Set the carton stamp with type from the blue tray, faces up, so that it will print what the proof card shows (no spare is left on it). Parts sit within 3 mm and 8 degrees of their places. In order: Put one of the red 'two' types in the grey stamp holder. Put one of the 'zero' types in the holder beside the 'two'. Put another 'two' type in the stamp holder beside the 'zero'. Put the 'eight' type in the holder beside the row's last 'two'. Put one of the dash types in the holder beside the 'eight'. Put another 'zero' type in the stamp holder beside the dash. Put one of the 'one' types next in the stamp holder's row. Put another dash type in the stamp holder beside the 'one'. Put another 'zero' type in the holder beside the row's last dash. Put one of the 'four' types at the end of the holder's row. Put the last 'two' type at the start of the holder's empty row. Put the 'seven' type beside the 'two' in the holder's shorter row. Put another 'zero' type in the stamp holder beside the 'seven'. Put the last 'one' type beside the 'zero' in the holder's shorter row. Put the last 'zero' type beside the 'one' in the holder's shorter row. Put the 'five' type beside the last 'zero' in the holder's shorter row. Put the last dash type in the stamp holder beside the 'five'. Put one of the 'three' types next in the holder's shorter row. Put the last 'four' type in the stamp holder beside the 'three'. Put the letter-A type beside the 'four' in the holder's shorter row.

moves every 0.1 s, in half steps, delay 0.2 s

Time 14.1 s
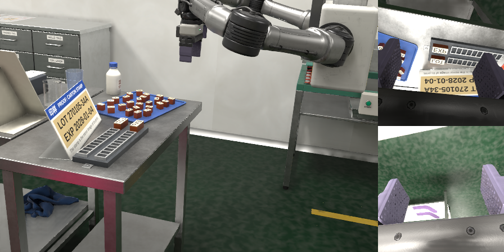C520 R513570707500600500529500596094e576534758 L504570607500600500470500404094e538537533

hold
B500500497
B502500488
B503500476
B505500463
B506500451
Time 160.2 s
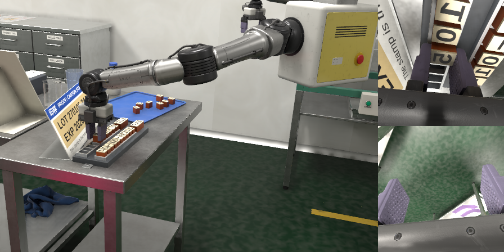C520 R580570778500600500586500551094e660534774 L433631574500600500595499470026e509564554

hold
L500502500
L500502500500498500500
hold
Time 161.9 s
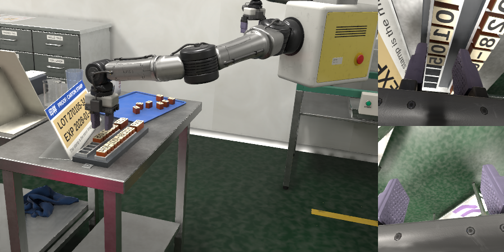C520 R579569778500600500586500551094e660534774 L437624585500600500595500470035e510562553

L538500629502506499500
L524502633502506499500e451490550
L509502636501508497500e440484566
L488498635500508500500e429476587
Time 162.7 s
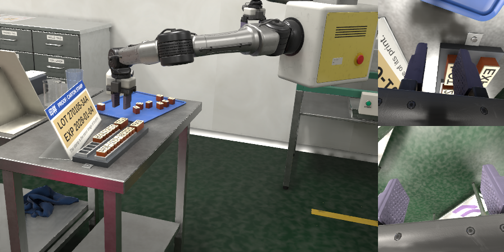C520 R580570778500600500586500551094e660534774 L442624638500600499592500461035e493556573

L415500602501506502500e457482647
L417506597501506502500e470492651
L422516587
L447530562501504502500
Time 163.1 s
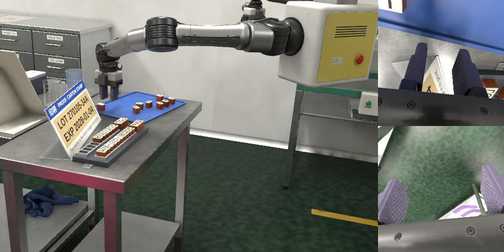C520 R579569778500600500586500551094e660534774 L428624658501600499590499457035e481551602

L469536534
L486526508
hold
hold
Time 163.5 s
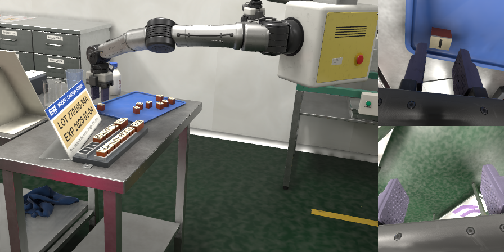C520 R580569778500600500586500551094e660534774 L416630672501600500589500455035e479555626

L499500498
hold
hold
hold
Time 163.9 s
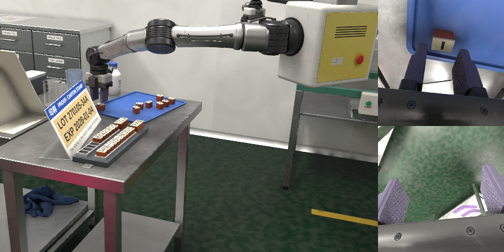C520 R579569778500600500586500551094e660534774 L416630672500600500589500455035e479556627

L499500498
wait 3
L500514500
L502528499
L503534501
L501526502
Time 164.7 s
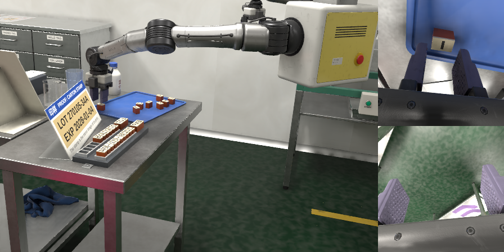C520 R579570778500600500586500551094e660534774 L416631671500600500589500455035e479557627

L500516500
L500506500
hold
hold
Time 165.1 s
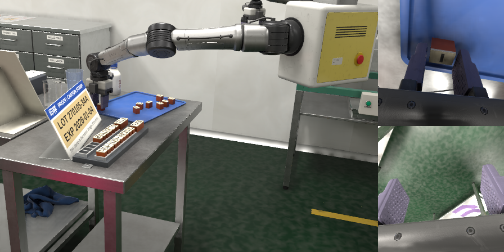C520 R580570778500600500586500551094e660534774 L416637672500600500589500455035e479560629

hold
hold
hold
L499498503
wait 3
L501500497500500500496
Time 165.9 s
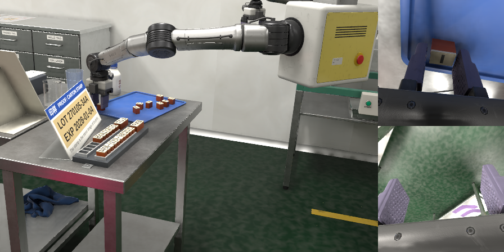C520 R580570778500600500586500551094e660534774 L416637672500600500589500455035e479560629

hold
hold
hold
hold
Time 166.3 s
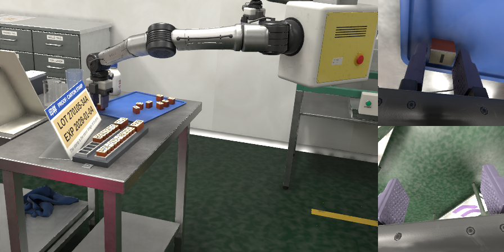C520 R580570778500600500586500551094e660534774 L416637671500600500589500455035e479560629

L500500500500500500496
hold
L500500500500500500496
hold
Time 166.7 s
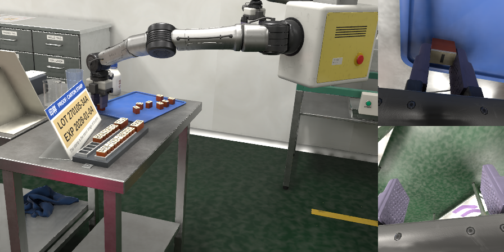C520 R580570778500600500586500551094e660534774 L416637672500600500589500455027e479560629

L500500500500500500496
hold
L500498500
L500492500
L500474500
L502456499
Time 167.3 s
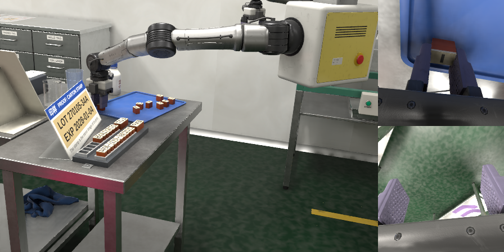C520 R580570778500600500586500551094e660534774 L416637672500600500589500455026e479560629

L508440490
L521438473
Re500500500 L543454440499498498500e504458396
L565474412499496498500
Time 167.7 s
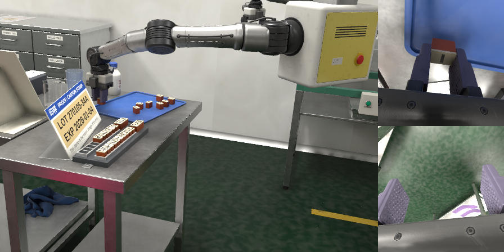C520 R580569778500600500586500551094e660534774 L417629671500600500589500455026e479555624

L582492397499496498500
L584500393499494498500
L579500392501494497500
L569500388502494499500
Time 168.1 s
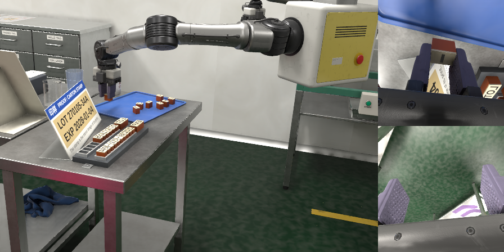C520 R579570778500600500586500551094e660534774 L429622655500600500590500457026e482550599

L555500381500492500500
L541502373499492498500
L522502369499494498500
L504502367499494498500
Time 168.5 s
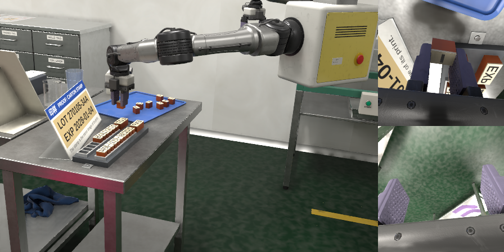C520 R580570778500600500586500551094e660534774 L443622633499600500592501461026e494556571

L485500370500494500500
L470500373500494500500e542516462
L459500375498494501500
L454500378498494501500
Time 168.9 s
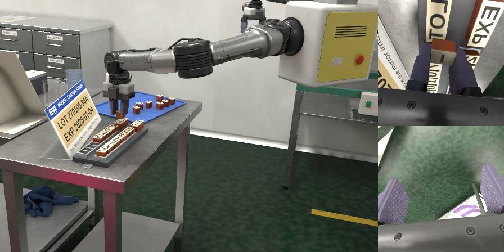C520 R580570778500600500586500551094e661534774 L445622606500600500594500465026e507560555

L452504382498494501500
L455506391500494500500
L466514420
L476520451e494508509
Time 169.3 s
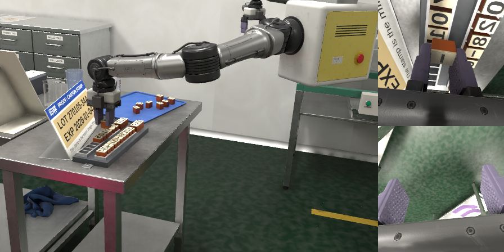C520 R580570778500600500586500551094e661533774 L436622581500600500595500469026e511561552

L489516479498500501500
hold
hold
hold
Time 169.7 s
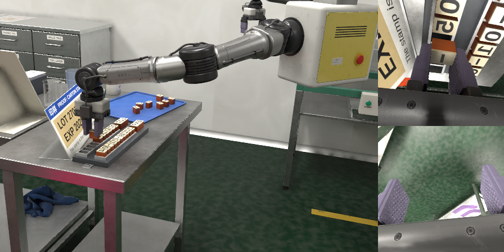C520 R580570778500600500586500551094e660534774 L431625568501600500596500471026e509563554

L498512501
L498524501
L500528500
L500522500
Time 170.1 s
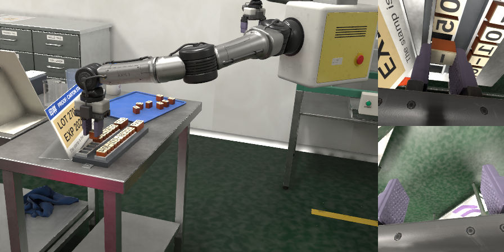C520 R579569778500600500586500551094e660534774 L431626568500600500596500471026e509562554

L499518498
L498516501
L500512500
L500510500
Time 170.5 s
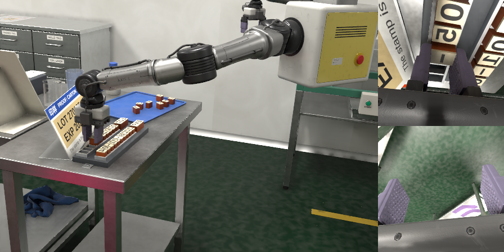C520 R580570778500600500586500551094e660534774 L431631568500600500596500471026e508563555

hold
hold
hold
L500502500500500500510
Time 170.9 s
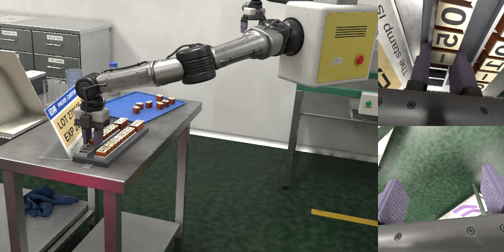C520 R579570778500600500586500551094e660534774 L431633568500600500596500470026e508563555

L500502500500500500509
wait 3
L500500500
L500488500
L500468500
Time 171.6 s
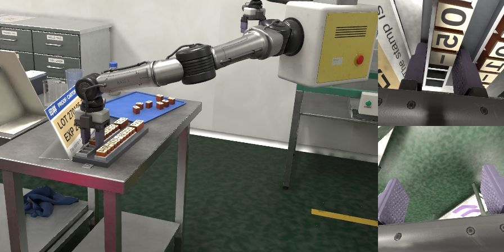C520 R580570778500600500586500551094e660534774 L431633568500600500596500470035e508563555

L506456520
L513458558500506500500
L519470594500512500500
L523486616500518500500e487496510
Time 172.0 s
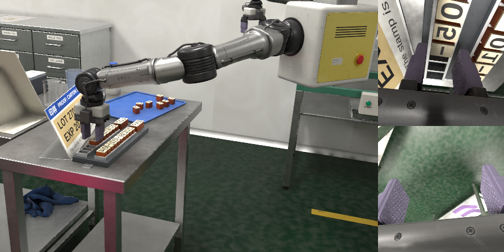C520 R579570778500600500586500551094e660534774 L431628569500600500596500471035e509562554

L525496623500524500500e483502518
L527500622500526500500
L525498623500526500500
L525500623500528500500
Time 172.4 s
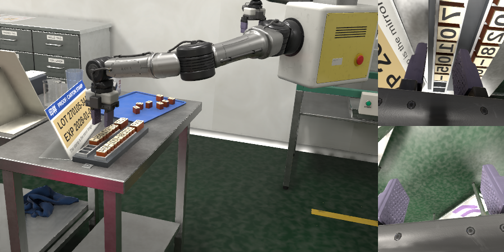C520 R580570778500600500586500551094e660534774 L435624591500600500591500459035e507561555

L525498623502528499500
L526500625502528499500
L526500625500526500500
L525500623500526500500
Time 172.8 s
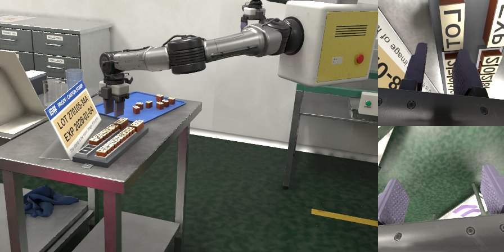C520 R579570778500600500586500551094e660534774 L441624616500600500582500442035e500558563

L525500623502528499500
L525500623502528499500
L526504621500526500500
L523514613500522500500
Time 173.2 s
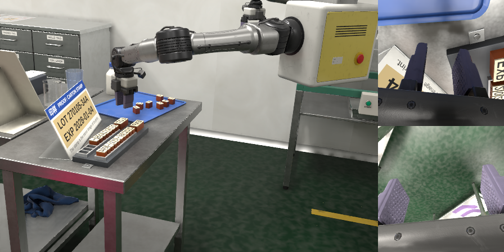C520 R580570778500600500586500551094e660534774 L446624642500600500569500428035e490554577

L519524590500516500500
L512532554500510500500
L505530523
hold
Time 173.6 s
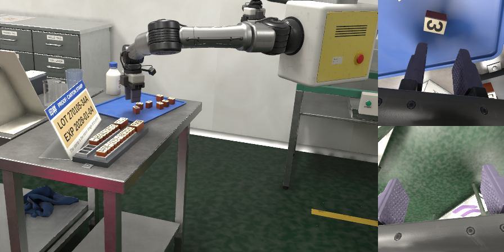C520 R579569778500600500586500551094e660534774 L451626665500600499557500418035e483552595

hold
hold
hold
L502514499500498500500
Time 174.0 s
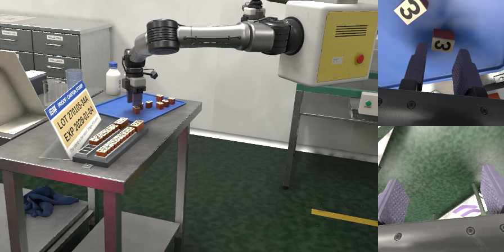C520 R580570778500600500586500551094e660534774 L452630668500600499555500417035e482552599

L502528499500496500500
L500534500e494500513
L500526500
L500514500
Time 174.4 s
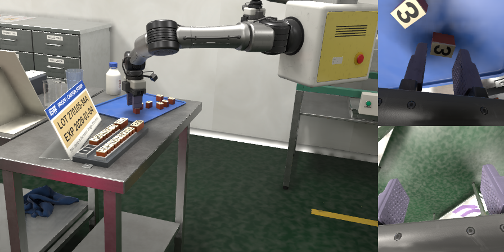C520 R580570778500600500586500551094e661534774 L452634667500600500557500418035e482553599

hold
hold
hold
L500500500500500500496
hold
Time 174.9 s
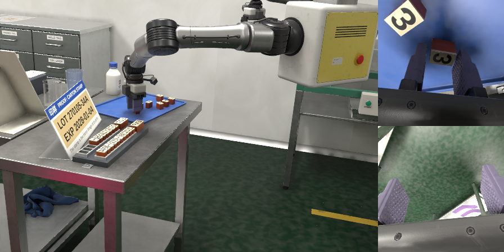C520 R580569778500600500586500551094e660534774 L452637667500600500557500418035e481553601

hold
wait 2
L500500500500500500496
hold
L500500500500500500496
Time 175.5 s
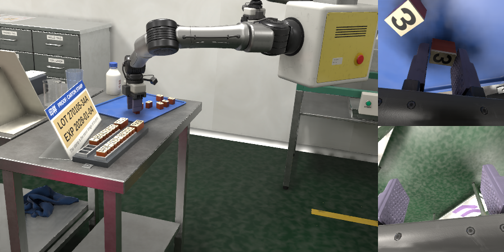C520 R580570778500600500586500551094e660534774 L452637667500600500557500418031e481553601

hold
L500500500500500500496
L500498500
L498496501
L498484501
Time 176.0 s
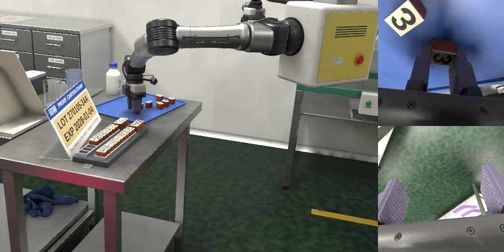C520 R580570778500600500586500551094e660534774 L452637667500600500557500418027e481553601

L500464500
L498444489
L495436473500498500500
L486444440500492500500
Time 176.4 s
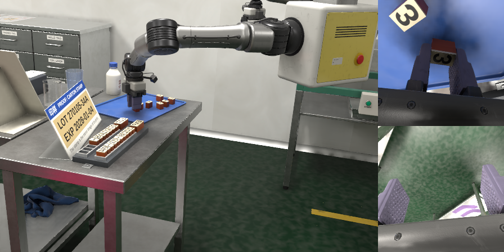C520 R580569778500600500586500551094e660534774 L452633668500600500557500418027e481552600

L478466401500486500500
L474486372499480498500
L473496363499476498500
L470498365500474500500
